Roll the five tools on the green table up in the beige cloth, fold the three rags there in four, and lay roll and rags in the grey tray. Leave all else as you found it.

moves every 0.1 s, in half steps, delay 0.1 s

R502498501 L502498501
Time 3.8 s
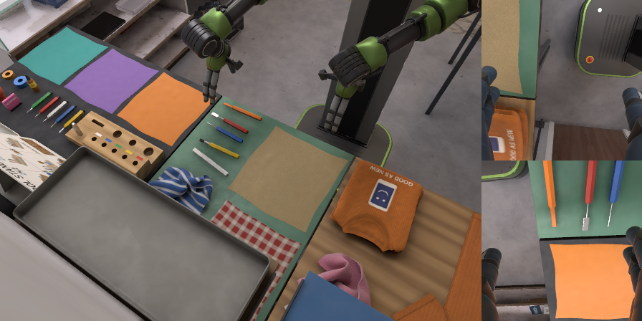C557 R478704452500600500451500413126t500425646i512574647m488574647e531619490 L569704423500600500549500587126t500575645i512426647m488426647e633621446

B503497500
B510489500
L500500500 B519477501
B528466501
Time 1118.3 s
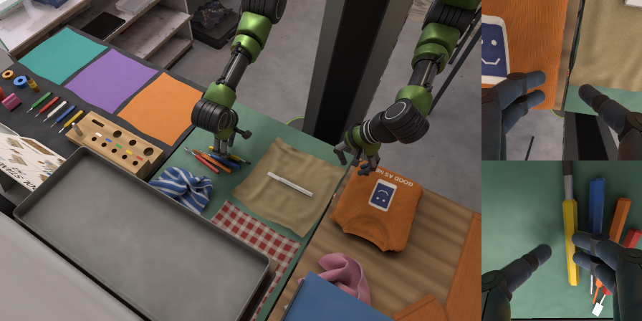C557 R483727405499600498457498410021t500481645i512519647m488519647e512639462 L573711378503600498413504549034t500527645i512475647m488475647e627642445

R505502514
R506502512
hold
hold
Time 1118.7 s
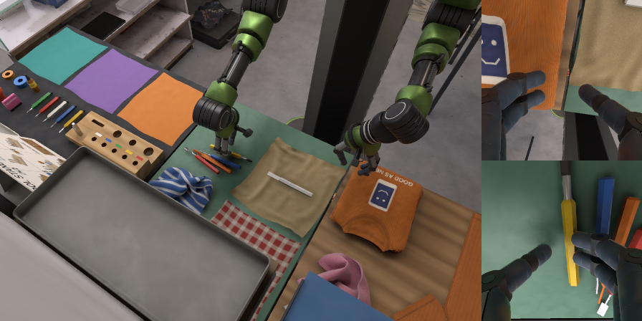C557 R484727407499600498457498410021t500481645i512518646m488519647e513640464 L573711378504600498413504549034t500527645i512475647m488475647e627642445

hold
R498498499i500500501m500499500
R496496495
R496496492
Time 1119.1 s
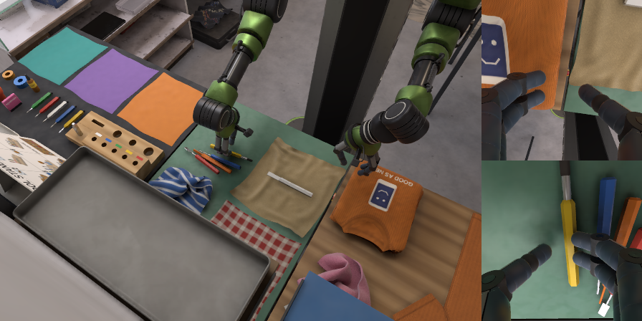C557 R484727407499600498457498410021t500481645i512519647m488518646e513640464 L573711378504600498413504549034t500527645i512475647m488475647e627642445

R497498490
R496502492
R498508493m500501500
R498512499
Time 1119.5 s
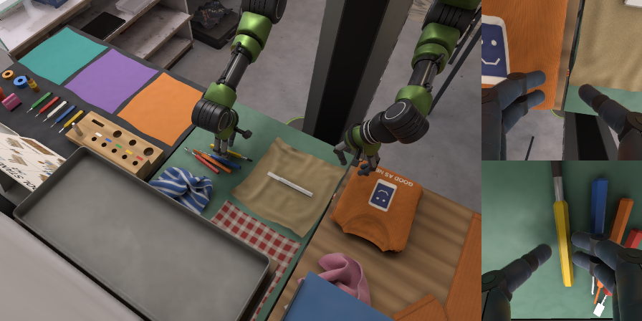C557 R483728405499600498457498410020t500481645i512519647m488518646e512639462 L573711378504600498413504549034t500527645i512475647m488475647e627642445

R500512500
R502508501
hold
hold
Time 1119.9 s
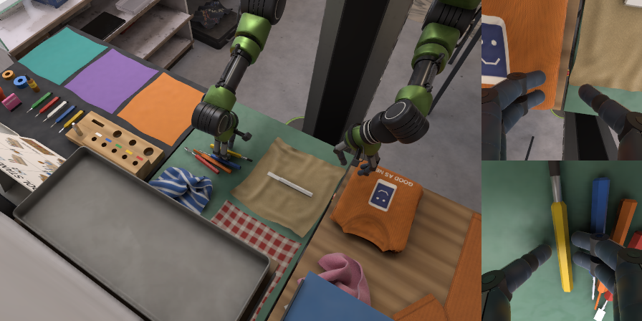C557 R483729405499600498457498410021t500481645i512519647m488519647e511639461 L573711378504600498413504549034t500527645i512475647m488475647e627642445

hold
Rt500505500i500494500m500495500
hold
Rt500505500i500494500m500495500
Rt500505500i500494500m500495500
Rt500501500i500499499m500495500
